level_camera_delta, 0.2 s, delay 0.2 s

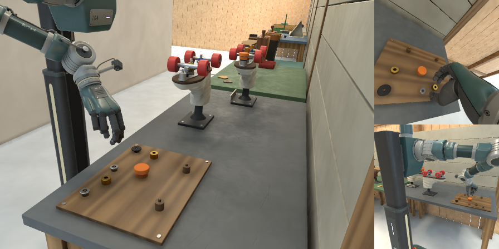R -187 336 674, 4 100 -4, 69 -6 -73, 31, tips 15 24 124, 24 70 125, 6 70 125, -10 40 66, -22 39 60. Base. Camera 1199, 2 40 92, 100 -5 0

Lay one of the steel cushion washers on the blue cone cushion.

R500538500499500500501m500500500l500500500 B500500500
